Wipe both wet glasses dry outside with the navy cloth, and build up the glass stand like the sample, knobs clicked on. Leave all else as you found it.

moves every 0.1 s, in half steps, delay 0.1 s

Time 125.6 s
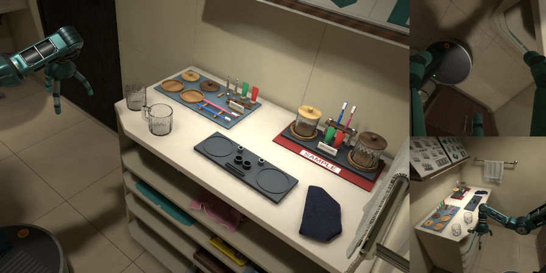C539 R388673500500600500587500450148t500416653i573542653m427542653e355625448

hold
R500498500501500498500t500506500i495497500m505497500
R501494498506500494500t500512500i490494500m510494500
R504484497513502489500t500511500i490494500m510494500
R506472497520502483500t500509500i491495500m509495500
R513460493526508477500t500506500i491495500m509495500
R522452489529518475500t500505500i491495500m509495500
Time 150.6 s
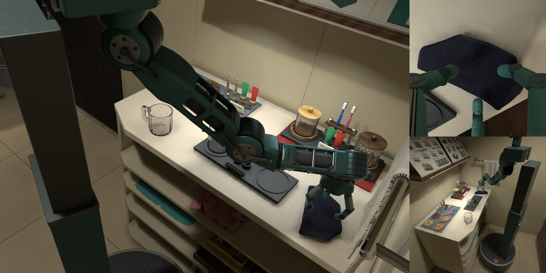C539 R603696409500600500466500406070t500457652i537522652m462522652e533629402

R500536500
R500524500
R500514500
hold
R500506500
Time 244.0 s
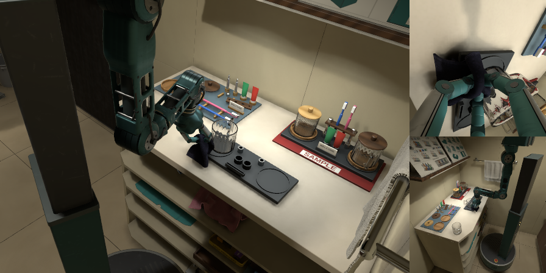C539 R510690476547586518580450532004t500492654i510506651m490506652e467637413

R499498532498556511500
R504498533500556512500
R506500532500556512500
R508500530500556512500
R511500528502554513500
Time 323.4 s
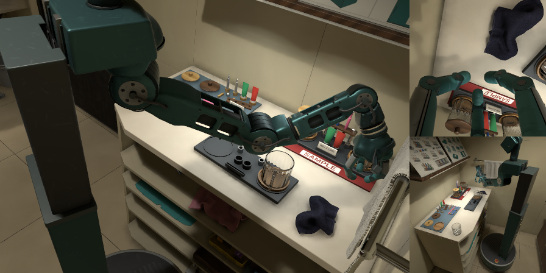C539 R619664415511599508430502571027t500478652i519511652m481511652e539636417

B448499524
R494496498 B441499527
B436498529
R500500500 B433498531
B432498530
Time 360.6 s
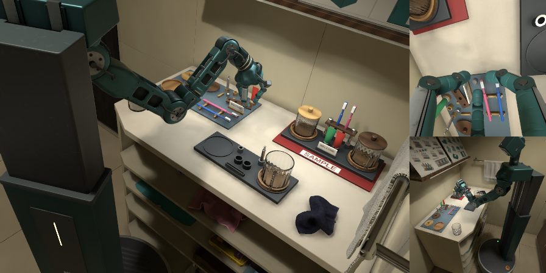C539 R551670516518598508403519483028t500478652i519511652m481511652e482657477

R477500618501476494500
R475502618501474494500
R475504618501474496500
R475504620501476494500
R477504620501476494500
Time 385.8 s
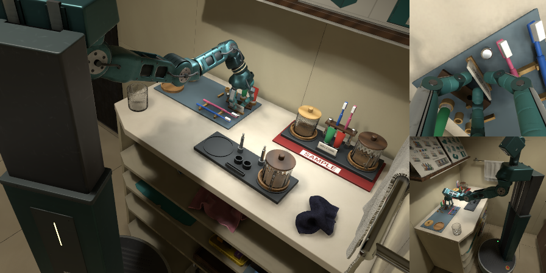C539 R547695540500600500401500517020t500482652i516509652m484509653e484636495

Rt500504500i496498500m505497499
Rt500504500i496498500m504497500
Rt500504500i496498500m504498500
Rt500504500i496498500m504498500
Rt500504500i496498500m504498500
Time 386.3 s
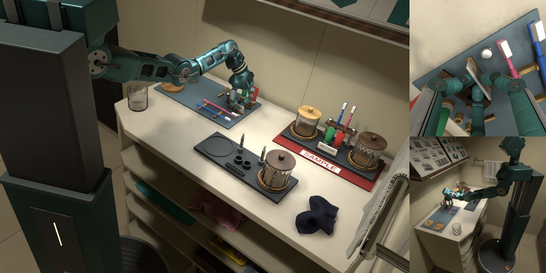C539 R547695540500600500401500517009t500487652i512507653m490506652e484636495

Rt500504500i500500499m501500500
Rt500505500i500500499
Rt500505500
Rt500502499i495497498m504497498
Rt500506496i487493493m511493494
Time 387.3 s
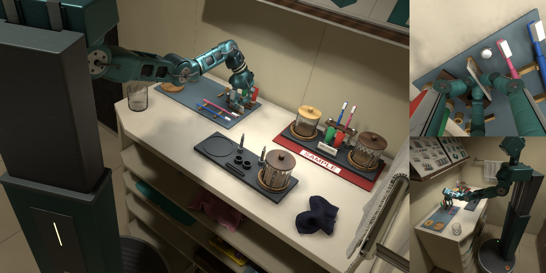C539 R547694540500600500401500517001t500493651i510506652m494504651e484636495

R499458496
R500436480
R497420449
R493422420
R490436398500502502500
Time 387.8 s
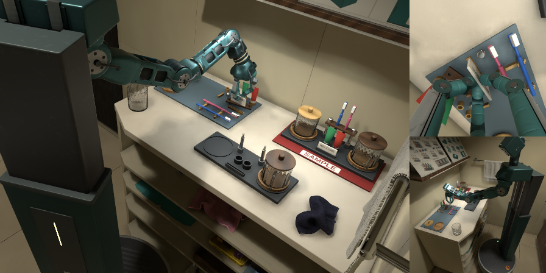C539 R547678531501600500401501517001t500493651i510506652m494504651e484643490

R491454385
R492466381
R492476379498500500500
R489484375500502498500
R489490375501502496500
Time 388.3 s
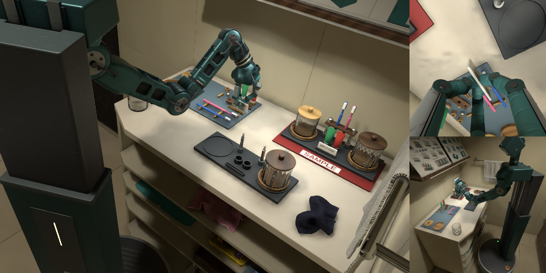C539 R544669501501600501402501518001t500493651i510506652m494504651e485655475

R489494375502502491500
R491498375502500489500
R489502375502502489500
R490506377499502496500
R492512377497502503500
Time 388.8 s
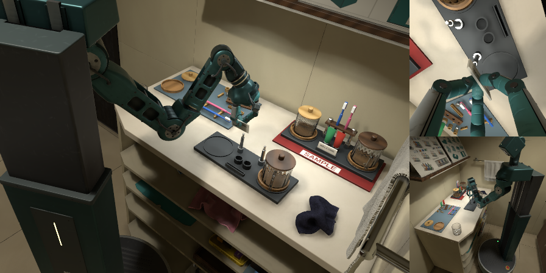C539 R541669468509600503402508520001t500493651i510506652m494504651e481666457

R495530393494500510500
R497556419495500515500
R498570451497500515500
R497570478
R499556496
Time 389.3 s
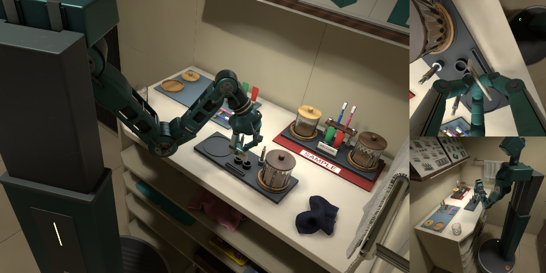C539 R540682450500600501402499520001t500493651i510506652m494504651e477671446

R498536502
R500520502
R500512500
R500506500
hold
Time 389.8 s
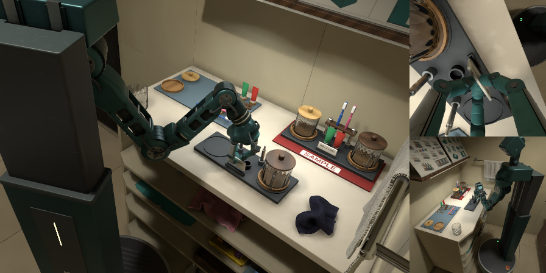C539 R540688450500600500402500520001t500493651i510506652m494504651e473674445

hold
R500500500
hold
R500502500e492490500
Re485482499
Re481476498
Re481474498
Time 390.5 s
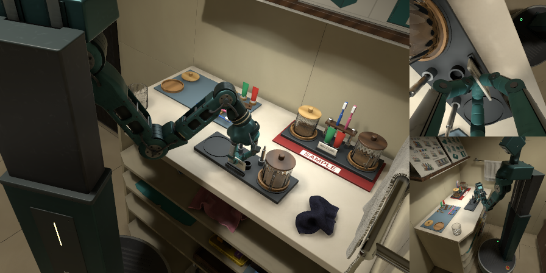C539 R540689450500600500402500520001t500493651i510506652m494504651e471671445

R500500500e481474498
R500500500e483476498
R500498500e487482499
Re494488499
hold
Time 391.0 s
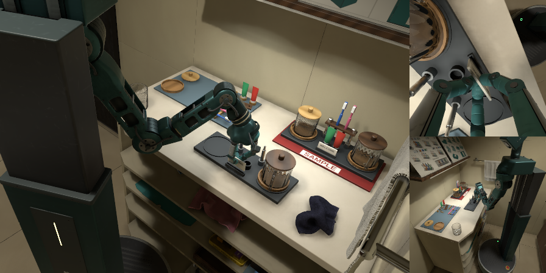C539 R540688450500600500402500520001t500493651i510506652m494504651e467665445

hold
hold
R500500500498500500500
R500502502495500503500
R500504502493500506500
R502506500495500505500
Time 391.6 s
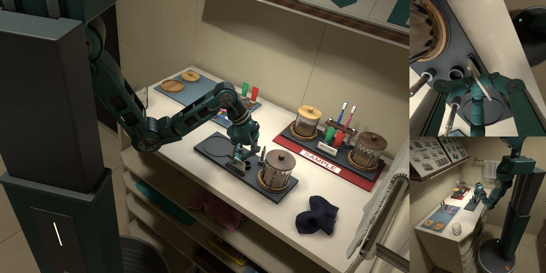C539 R540689450499600498402499520001t500493651i510506652m494504651e468665445

R502510500
R500510500
R498512500
R498510500
R500510500
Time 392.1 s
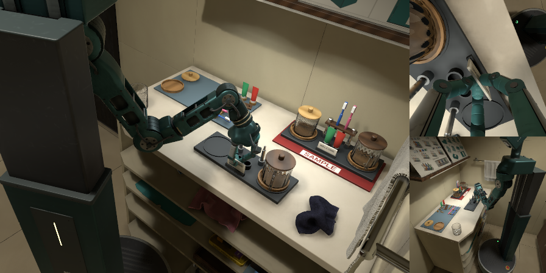C539 R540692450497600497402497520001t500493651i510506652m494504651e467665445

R500510500
R500510500
R500508500
hold
R500502500
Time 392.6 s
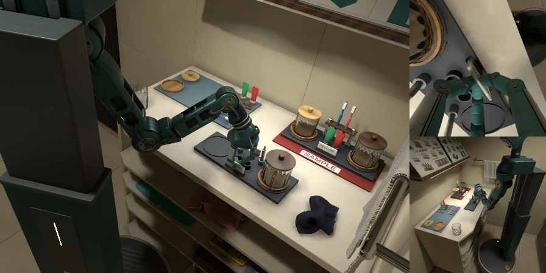C539 R540694450497600497402497520001t500493651i510506652m494504651e466665445

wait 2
R500500500t500507496i489494494m510494494
R500498500t500501500i499499500m501499500
Rt500499500i501500500m499500500
R500496500t500499500i501501500m499501500
R500492500t500498499i501501499m498501499
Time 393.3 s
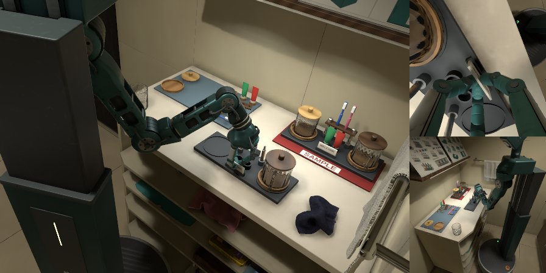C539 R540694450497600497402497520004t500491652i512507653m493504652e467665445

R500482500t500497499i501501499m498501499
R500460502500504500500t500490500i506504499m492505500
R502440508500510498500t500486501i511506500m487507501
R503436522500528492500t500488501i509505500
R502444536503546485500t500493501i504502501
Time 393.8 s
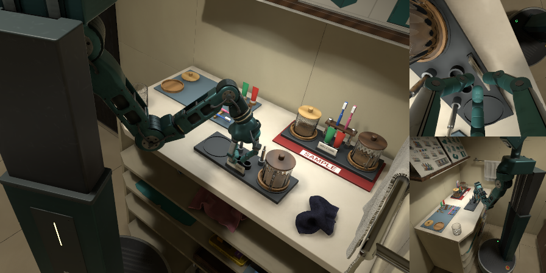C539 R540684451498600497403499525024t500480652i519511652m484509652e471663448

R501458541509554476500
R500472539513552464500
R499482535518546459500
R501486533521542456500
R501490531526542458500
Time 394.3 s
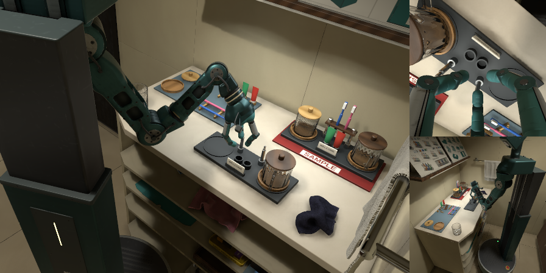C539 R542675461526597504426518565032t500475652i521512653m479512652e465665452

R501492533530540459500
R501492534535540462500
R501492534539538465500
R502492536544538468500
R502494536547536471500
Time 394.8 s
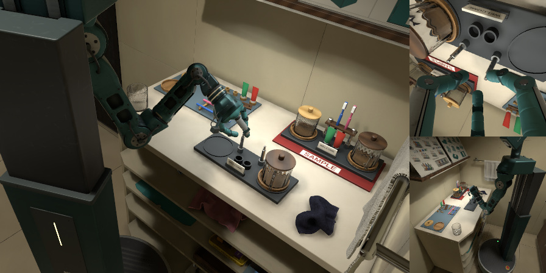C539 R543673469558581513458516589032t500475652i521512653m479512652e455669452

R504494538550534477500
R505494540553534482500
R505494542557532488500
R505496542558530494500
R505494542559528499500
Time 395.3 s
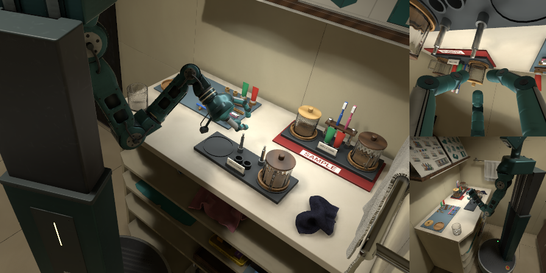C539 R544670480579557524490474596032t500475652i521512653m479512652e452670453

R505494542560528503500
R507494543559526508500
R507496543560524512500
R507496543560524513500
R505496544561522515500
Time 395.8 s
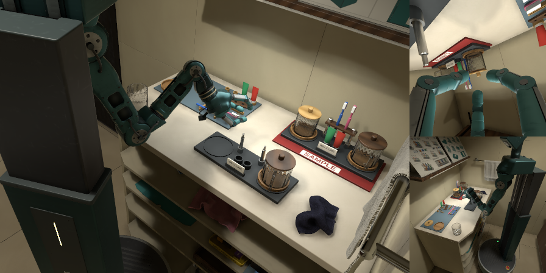C539 R546669492583546532514428568032t500475652i521512653m479512652e456668456

R505498544559522518500
R507496543558522520500
R507498543558520522500
R505498544558520524500
R505498544557520526500
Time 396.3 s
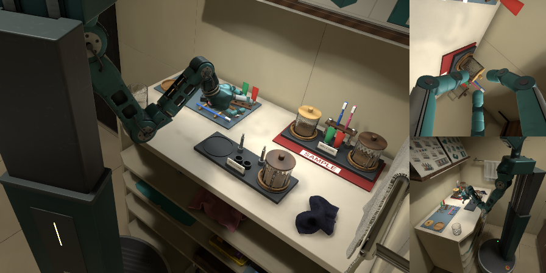C539 R548668504583542538537409519032t500475652i521512653m479512652e461666457

R505498544555520529500
R507498543554520531500
R507498543550520534500
R507500543547520539500
R507498543544522542500
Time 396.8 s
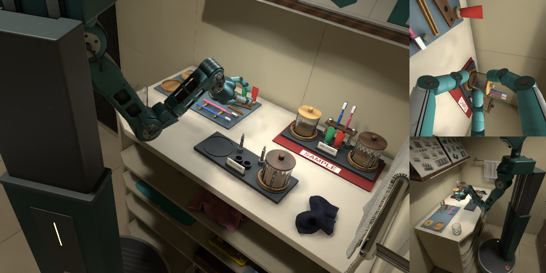C539 R550668515579545543559426468032t500475652i521512653m479512652e466663458

R507498541541524546500
R505498542535526548500
R507500541530526551500
R507500541524528552500
R509500539518532553500
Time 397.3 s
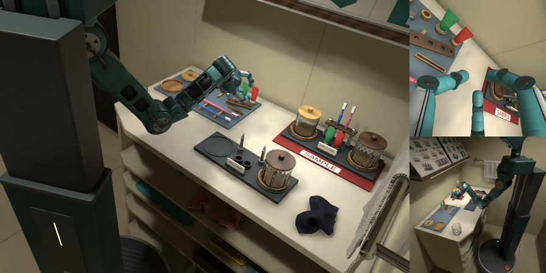C539 R551668526566562543570470435032t500475652i521512653m479512652e475657463

R507500540514534554500
R507500540510536553500
R506500538507538552500
R507500540507540550500
R507502541504544548500
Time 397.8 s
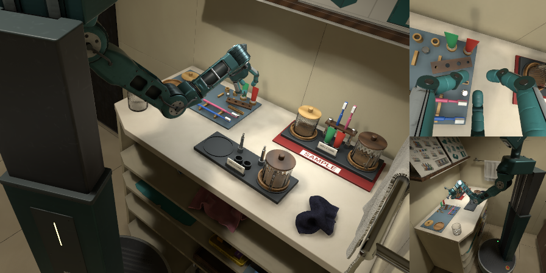C539 R552669536543584532550508414032t500475652i521512653m479512652e485646472

R507502543505550542500
R507504543506554536500
R508506545511556530500
R506506548514558526500
R506508546516560519500
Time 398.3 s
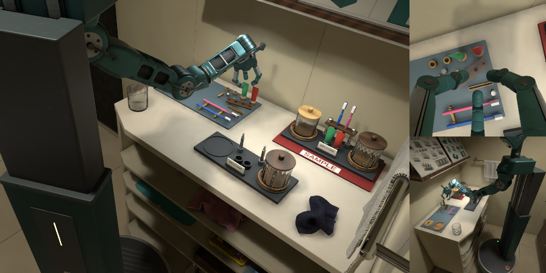C539 R554671548524594523500524403032t500475652i521512653m479512652e488636481

R506510548518560517500
R506514546519558514500
R505514542519552512500
R501516533514542509500
R501514524511530506500
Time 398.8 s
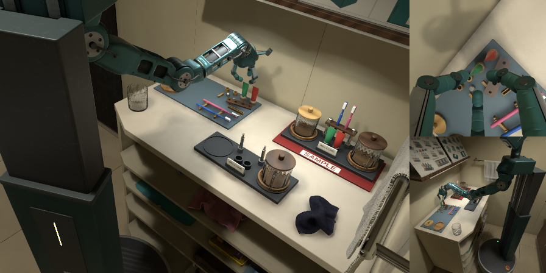C539 R556674559523594526450534420032t500475652i521512653m479512652e485634487

R501512514507518505500
R501508506
R500504502500502500500
hold
hold
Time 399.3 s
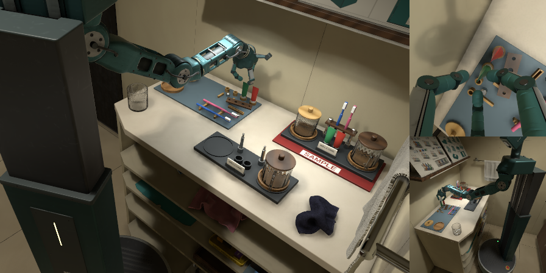C539 R556676562523593527441536428032t500475652i521512653m479512652e484633489

R498510498500498500500
R497518497500496502500
R497528497500496502500
R500532498
R500528500
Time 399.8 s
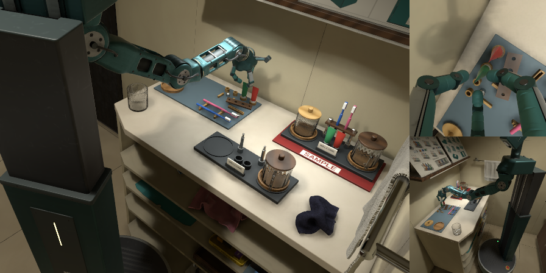C539 R556680562522593528442536427032t500475652i521512653m479512652e484634488

R500518500
hold
hold
hold
Rt500505500i495497500m503498501
